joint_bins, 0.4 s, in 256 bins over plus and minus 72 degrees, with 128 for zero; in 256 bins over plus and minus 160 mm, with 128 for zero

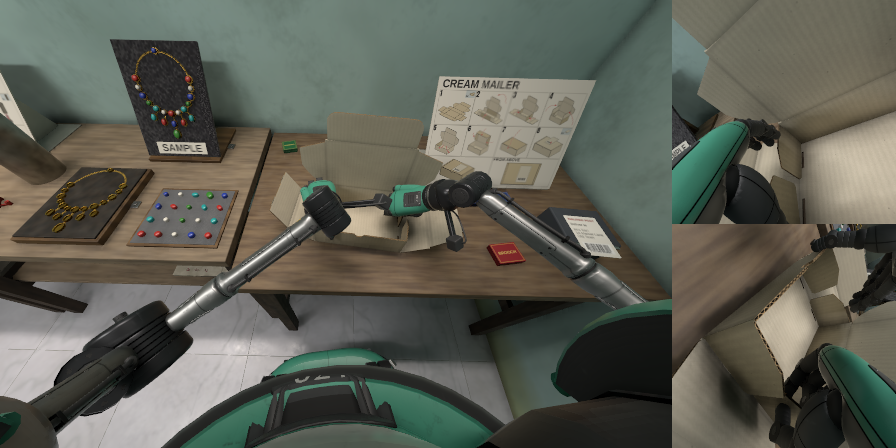R joints 14 53 -23 112 58 -54 -59, 481 -235 34, 44 -22 -87, 23 97 -12, 0, tips 18 35 106, 20 50 107, 6 45 62, -10 43 56, -22 42 51. L joints 36 12 -58 107 -10 -90 61, 476 -33 76, 18 0 -98, -98 -6 -17, 96, tips 16 21 119, 21 -113 120, 7 -110 122, -12 -114 117, -28 -112 97. Torso joints 262. Base. Head -7 49. Camera 121 -9 525, 57 -8 -82, -12 -99 1

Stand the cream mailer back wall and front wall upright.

128 128 128 128 128 128 128 0 128 128 128 128 128 128 128 128 128 128 128 128 128 128 128 128 128 127 129 125 129 129 255 127 128 127 128 128 128 126 125 127 128 128 128 128 128 128 128 128 128 128 128 128
